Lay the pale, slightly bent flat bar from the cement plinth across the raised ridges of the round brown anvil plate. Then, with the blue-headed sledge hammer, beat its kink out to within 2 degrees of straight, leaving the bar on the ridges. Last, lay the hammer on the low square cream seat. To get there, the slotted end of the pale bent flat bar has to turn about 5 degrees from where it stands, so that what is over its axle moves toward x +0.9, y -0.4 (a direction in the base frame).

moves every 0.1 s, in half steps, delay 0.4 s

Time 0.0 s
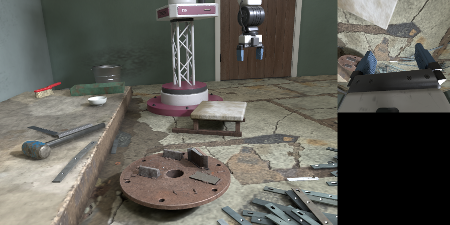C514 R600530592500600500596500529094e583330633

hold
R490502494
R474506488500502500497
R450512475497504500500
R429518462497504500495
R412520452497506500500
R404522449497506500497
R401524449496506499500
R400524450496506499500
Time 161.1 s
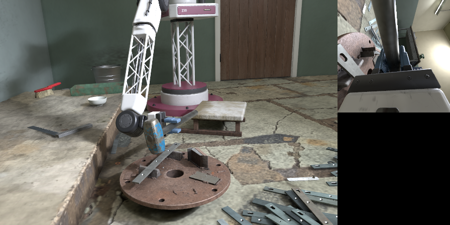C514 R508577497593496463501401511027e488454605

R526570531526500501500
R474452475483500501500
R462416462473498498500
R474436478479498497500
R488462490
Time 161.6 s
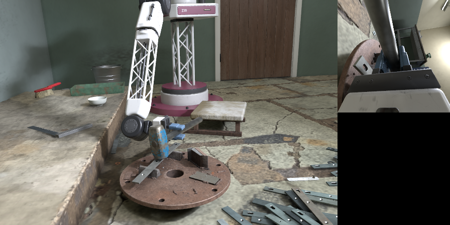C514 R513589502593502463502400498032e491459607

R495480493
hold
hold
R498482493488500505500
R481434476469500505500
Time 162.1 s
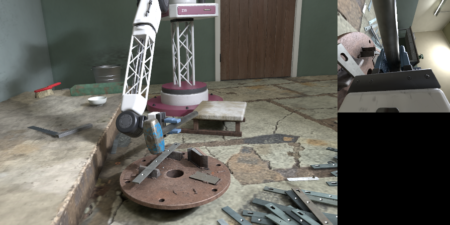C514 R507577497593496464501401512027e488454605

R471406467459500504500
R504496501495500506500
R558632558544500507500
R578694587572500499500
R526570531532500496500
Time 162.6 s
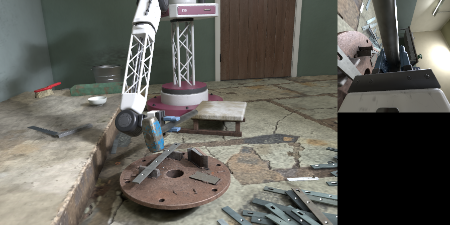C514 R507575496593495464500401513027e488452605

R476452476486500498500
R462414462474500496500
R474438478481500497500
R489464491487500499500
hold
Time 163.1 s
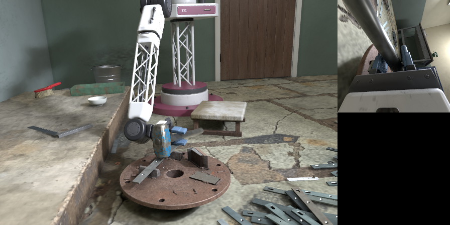C514 R513590502593503464502400496034e491460607

hold
R500494500
R498490499489500506500
R488456487472500508500
R470404471451500508500
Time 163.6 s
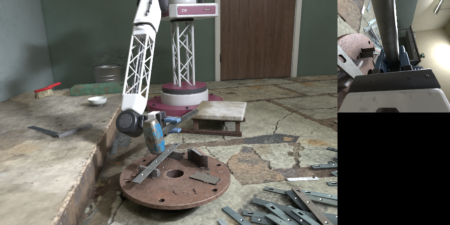C514 R508577497593496464499400509027e489454605

R485446484469500508500
R530568526520500507500
R572680573560500504500
R557646560550502504500
R500514503500502506500
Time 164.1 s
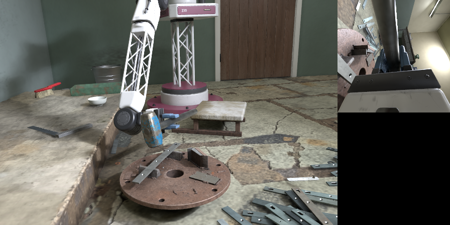C514 R505569495593491464499402522027e487450605

R471436472477500502500
R465416467476498497500
R480442483481498497500
R491466492
hold
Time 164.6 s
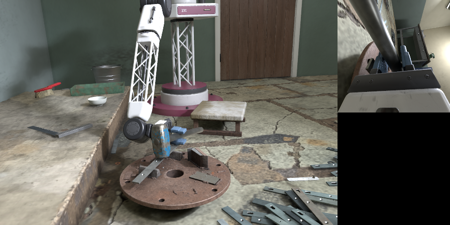C514 R512589502593503463504400502030e491459607

R502496501
R501494498490500505500
R500492497
hold
R500494500492500506500
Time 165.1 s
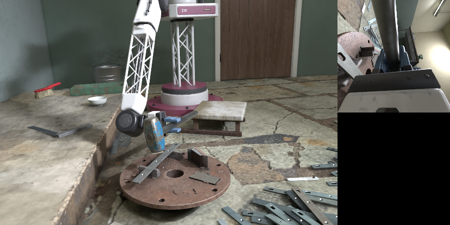C514 R508576497593496464501401513027e488454605

hold
R491468489482500506500
R472416471465500501500
R480432477475500502500
R524548521517500504500
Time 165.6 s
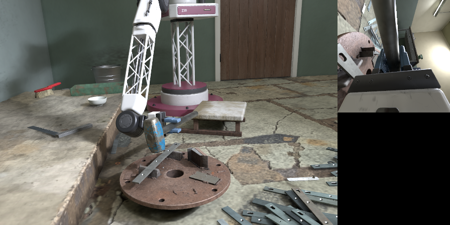C514 R508577497593496464501401513027e489454606

R570670574559500506500
R562656569553502503500
R505520504505502504500
R469436468479500500500
R465416464473498498500
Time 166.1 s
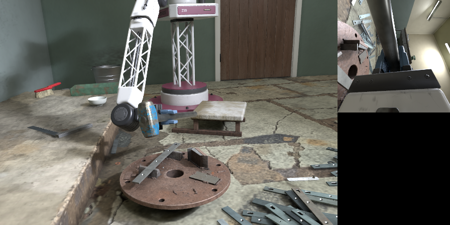C514 R505567493593493464502403524025e488451605

R480444483480498499500
R491466492
hold
hold
hold
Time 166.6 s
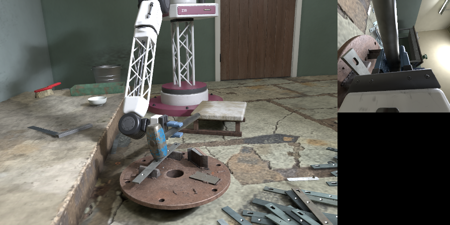C514 R509580498593499464503400510027e489456606

R478434473469500502500
R468402461457500500500
R499484492493500505500
R555626553544500507500
R578688587567502502500
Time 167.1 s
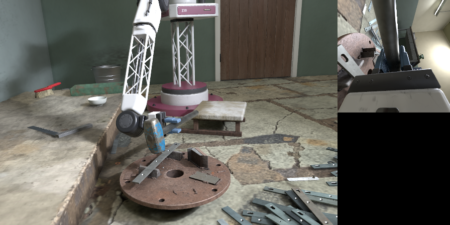C514 R508577497593497464501401512027e489454605

R531578535528500501500
R477460477486500501500
R462416462474500496500
R473430474479500497500
R488460490484498500500
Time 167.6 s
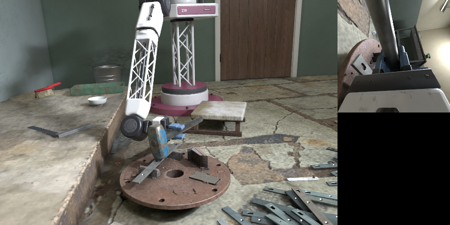C514 R513588502593502464502400499031e491459607

hold
R498492499495500503500
R500494500
hold
R491462486480498504500
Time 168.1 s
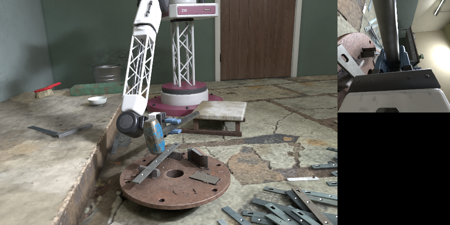C514 R508577497593496464501401512027e489455606

R471408467460498503500
R481440479473500506500
R530566529522500508500
R578684584564502505500
R557638563548502502500
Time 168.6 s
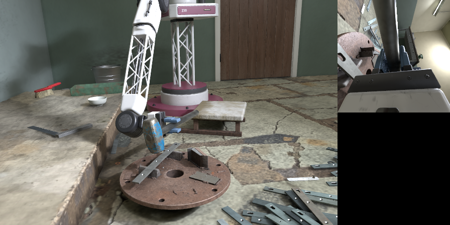C514 R507575496593494464499401514027e488454606

R500494500493500505500
hold
R505508510
hold
hold
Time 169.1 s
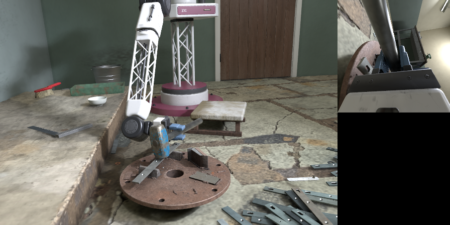C514 R511584500593500464501400504026e490457606

R498492499496500502500
R486464488486500498500
R476436479474502499500
R479442479475502502500
R491470489
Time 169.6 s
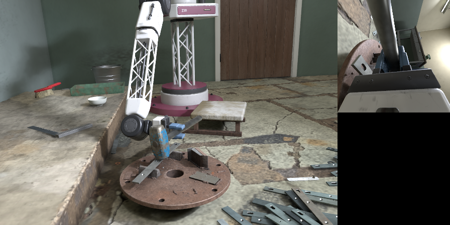C514 R512584501594501465502400503025e490457606

hold
R501494498
hold
R489464485481500507500
R468416464461500506500
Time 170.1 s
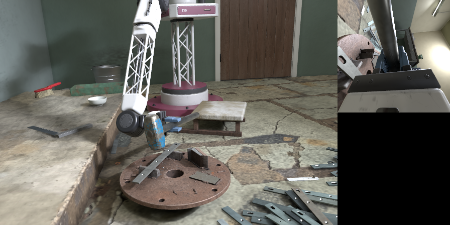C514 R508576498593495465499401512025e489454605

R478446473473500506500
R527566524522500506500
R576682580564500505500
R558644564547502507500
R498508499496502507500
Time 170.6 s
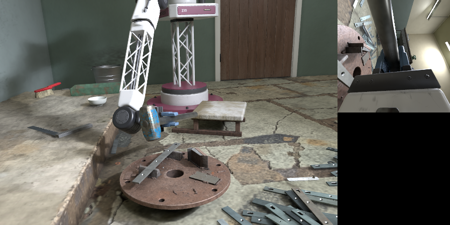C514 R504567493593491465500403526025e487451605

R467432468477500499500
R466418465474498496500
R480448483483498498500
R492470491
hold
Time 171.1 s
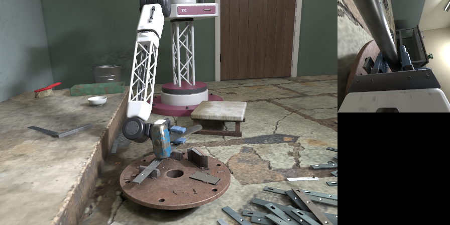C514 R511586500593502464504400504026e491460607

hold
R498492499490500505500
hold
hold
R481436479472500502500
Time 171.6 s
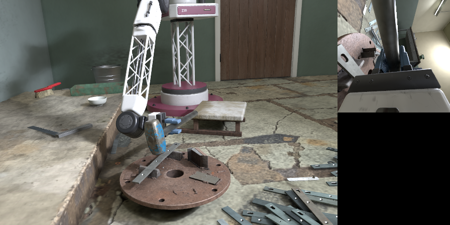C514 R508578497593496465500401510027e489455606

R471404469460500500500
R503488500493502505500
R561632561546500505500
R580688588567502502500
R526570531526502501500
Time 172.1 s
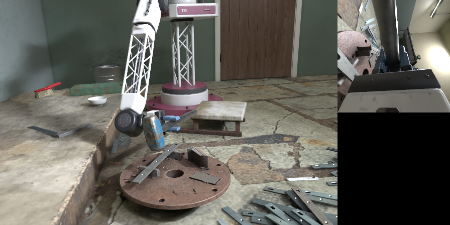C514 R506571495593492465499402520027e488454606

R474456475483500501500
R462418462476498497500
R476434476481498497500
R489462491487500499500
hold
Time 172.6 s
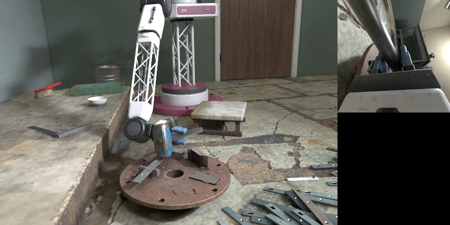C514 R513588502593502463503400501030e492460607

hold
hold
R495482493486500504500
R478434473468500504500
R466406463458500503500
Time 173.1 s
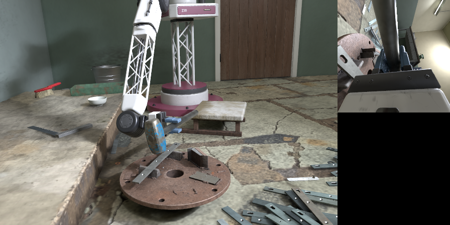C514 R508577497593496464500401510027e489454605

R501492496493500505500
R555626556543500506500
R580696585574500501500
R531580535537500497500
R479458479489500498500
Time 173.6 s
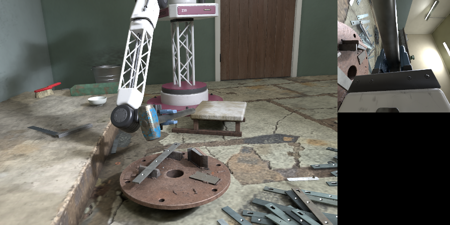C514 R504566492593490465499403526026e487450605

R464416466474500496500
R474434475480500499500
R489464491487500499500
R495478493
hold
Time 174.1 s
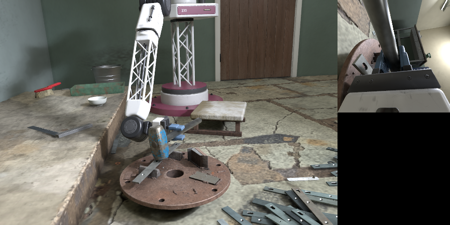C514 R510583498593499464500400505027e491459607

hold
R498492499488500508500
hold
hold
R501494498490500505500
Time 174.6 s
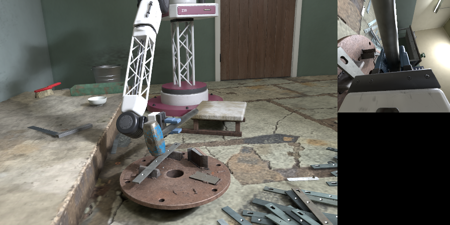C514 R508577497593494464497400508027e489455606

hold
R500494497489500506500
R498492499
hold
hold
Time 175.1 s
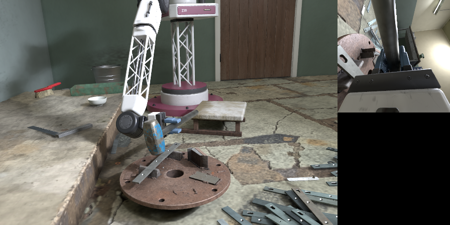C514 R508577497593495464499401510027e489455606

R483438480469500505500
R472404471456500504500
R504490501491500508500
R558634561546498508500
R577690588565500504500
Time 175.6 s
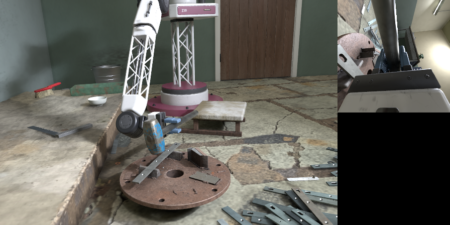C514 R508577497593495464499401512027e489455606

R525570529526502501500
R474454475484502500500
R463418463476500497500
R476436476481498497500
R489462491484498500500
